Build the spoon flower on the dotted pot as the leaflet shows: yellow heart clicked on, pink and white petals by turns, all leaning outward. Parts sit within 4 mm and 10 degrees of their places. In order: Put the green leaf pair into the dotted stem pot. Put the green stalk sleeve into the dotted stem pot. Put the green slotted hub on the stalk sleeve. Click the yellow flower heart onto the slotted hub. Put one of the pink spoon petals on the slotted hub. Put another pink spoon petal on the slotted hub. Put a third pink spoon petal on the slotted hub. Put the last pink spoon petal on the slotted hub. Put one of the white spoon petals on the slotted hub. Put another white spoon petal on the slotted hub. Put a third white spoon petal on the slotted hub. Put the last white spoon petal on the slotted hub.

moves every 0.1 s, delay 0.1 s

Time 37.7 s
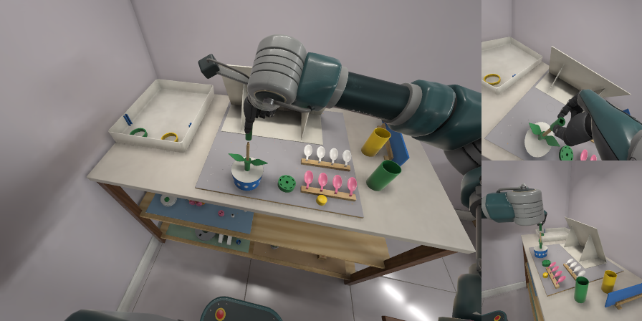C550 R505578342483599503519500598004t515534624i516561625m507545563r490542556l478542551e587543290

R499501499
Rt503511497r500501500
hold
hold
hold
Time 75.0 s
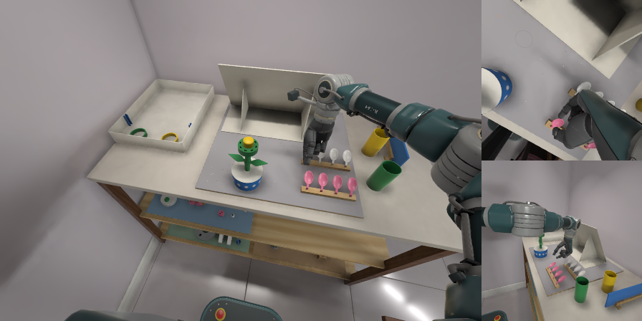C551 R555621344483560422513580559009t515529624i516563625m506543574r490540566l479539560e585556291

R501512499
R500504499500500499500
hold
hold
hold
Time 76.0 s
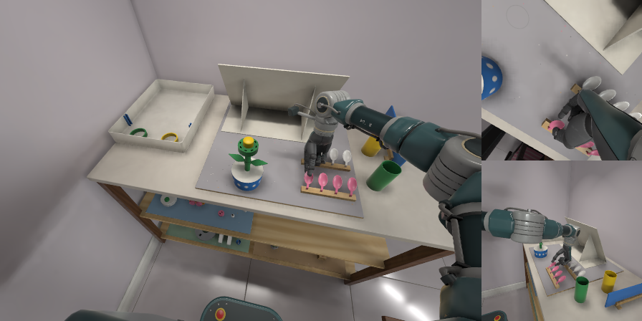C551 R556628340484559421513581558009t515529624i516563625m506543574r490540566l479539560e588558289

hold
hold
hold
Rt500505500i500496500
hold
Rt500505500i501495500
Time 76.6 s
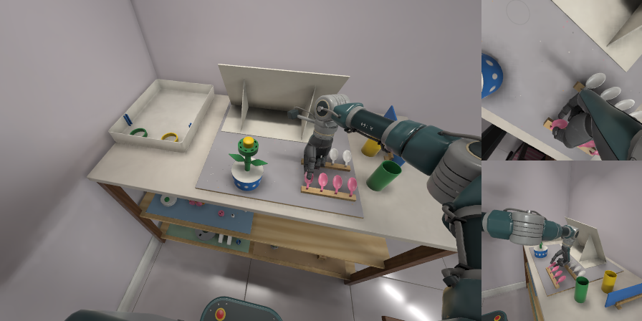C551 R556629338484559421513581557006t515531624i516562625m506543574r490540566l479539560e590559288

Rt500505500i501495500
Ri500495500
Rt500504500i500495500
Rt499505500i500495500
Rt500502499i501497499
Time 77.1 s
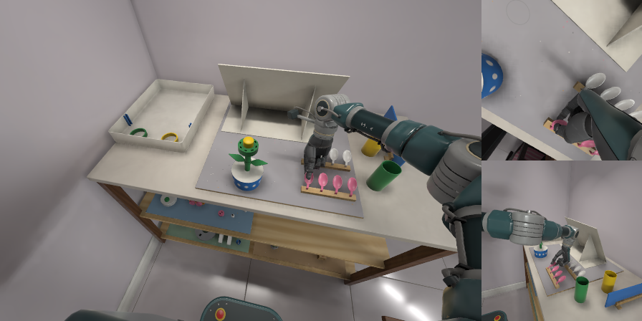C551 R556629338484559421513581557000t515537625i516555626m506543574r490540566l479539560e590559288

Rt500506497i501494497m500500499r500500499l500500499
Rt501510496i502490495m500500497r500500497l501500497
Rt502514495
Rt502515496i502491496m500500497r500500497l501500497
Ri502489496m500500497r500500497
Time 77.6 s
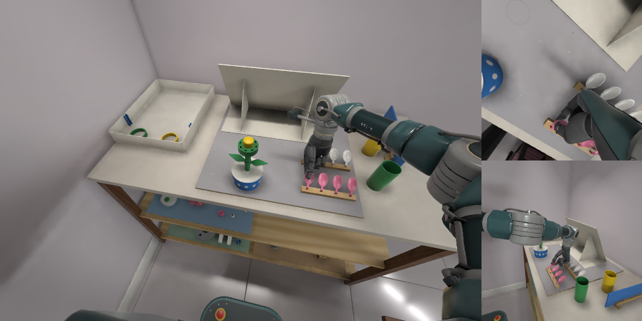C551 R556629338484559421513581557000t515539624i517554625m506543571r490540563l479539557e590559288

Rt501511497i502487496m500500497r500500497l500500498
Rm500500497r500500497l500500498
R499498499
R499490499m500500497r500501497l500501498
R499479499500501499500
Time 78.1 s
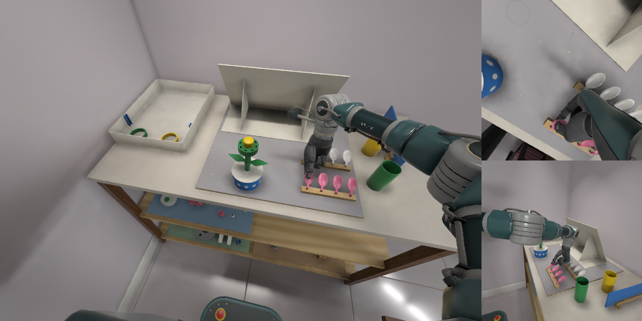C551 R556628338484559421513581557000t515539624i517554626m506543566r491540559l479540553e590558287

R495469499500507499500t502512496m500500497l500501498e503483500
R489465498500515498500m500501498r499501499
R485466497499522498500
R483469497499526497500
R481470498499528497500m500501499r500501499l500501499
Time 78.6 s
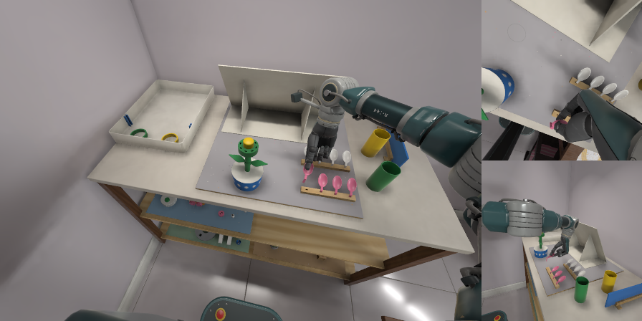C551 R551615338468559426528581552000t515539624i517554626m506544563r490542557l478541552e593552286

R480470497499528497500
R481470496498528498500
R481470496498528498500
R481470497498528498500e505482493
R479470496497528498500
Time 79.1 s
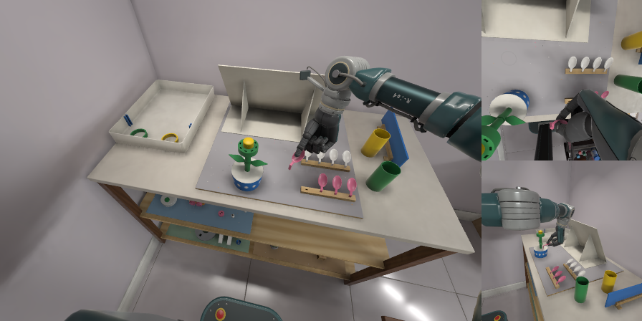C550 R540598338437560451554579528000t515539624i517554626m506545562r490542556l478542551e597543281

R480470496497528498500
R480470496497528499500
R480471495497529499500
R479472495497529499500
R478475495497528499500
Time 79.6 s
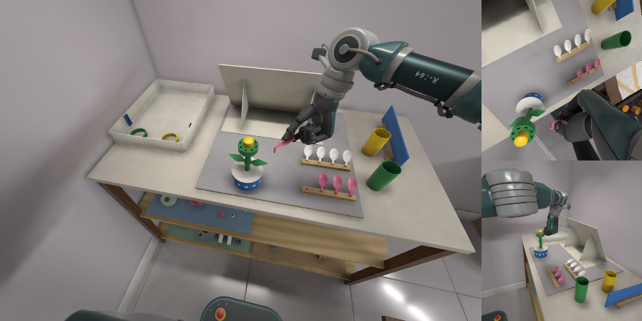C550 R530584337422560481561579499000t515539624i517554626m506545562r490542556l478542551e598536279

R478480495497527500500
R479490496497526500500t503512496r500501500
R482500496497524500500e498492499
R487512497498516500500
R493517498499508500500
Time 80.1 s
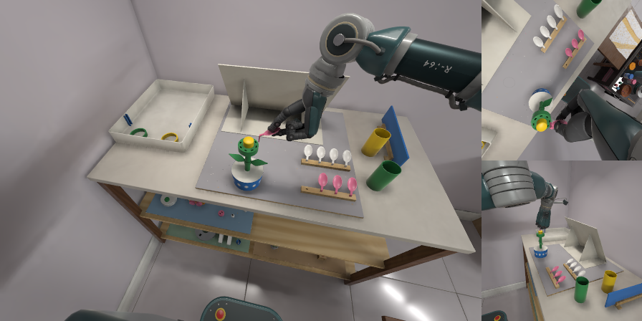C550 R520579337421560515554578468000t516539624i517554626m506545562r490543556l478542551e598529277

R497514499
R499505500500501500500
hold
hold
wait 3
R499502501498501499500
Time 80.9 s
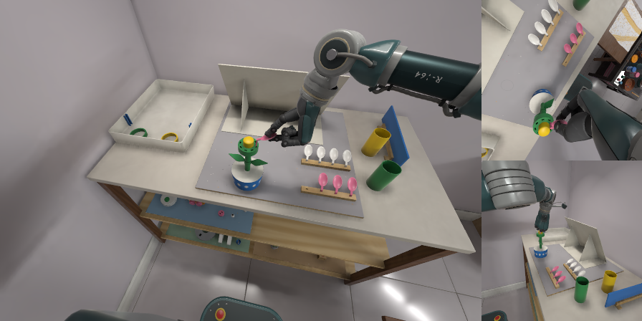C550 R520583337422560516553578466000t516539624i517554626m506545562r490543556l478542551e598530278

R499504503496501499500
R498504503496501499500
R499503501
R499501500
R499501499
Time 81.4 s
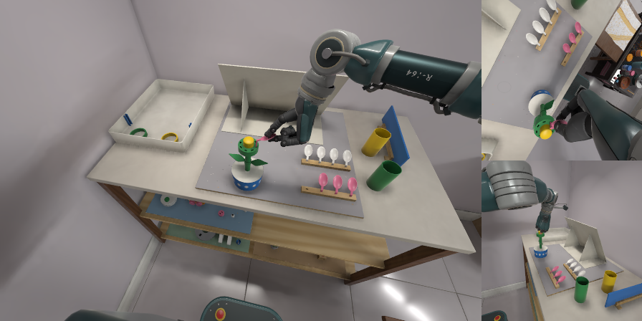C550 R520585339423562515553576462000t516539624i517554626m506545562r490543556l478542551e597531279

R498501500
hold
R499500499502500499500
R499500498504500498500
R498500497507500498500
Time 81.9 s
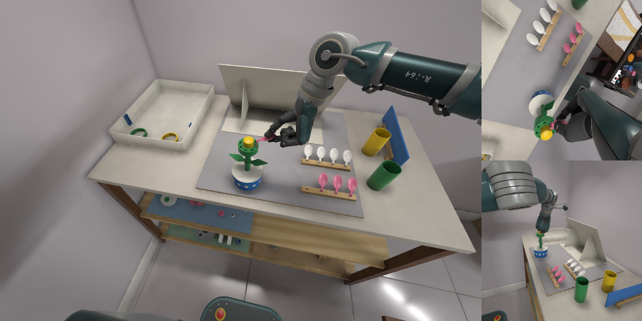C551 R520585339423562516554576464000t516539624i517554626m506545562r490543556l478542551e597531279

R497501496508500497500
R498502495508501497500
R498502495507500497500t504512496
R498501496505500498500
hold
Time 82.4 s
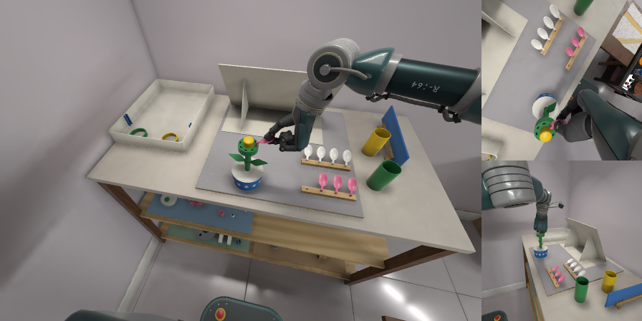C550 R519586337426563523557577473000t516539625i517554626m506545562r490543556l478542551e598530277

hold
R499499500
hold
R499500499501498501500
R499503498504496501500
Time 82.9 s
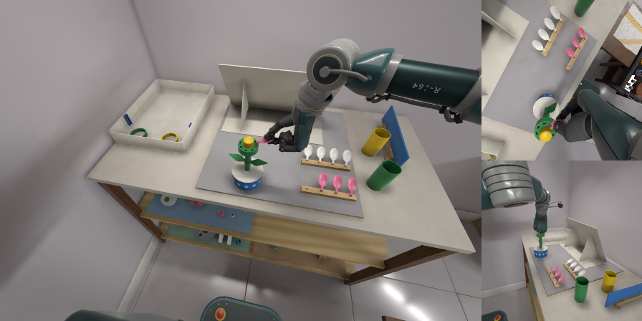C550 R519586337426563524557578474000t517539625i517554626m506545562r490543556l478542551e599529277

R500504498506495502500
R500505498
R500503499502499502500
R499502499
hold
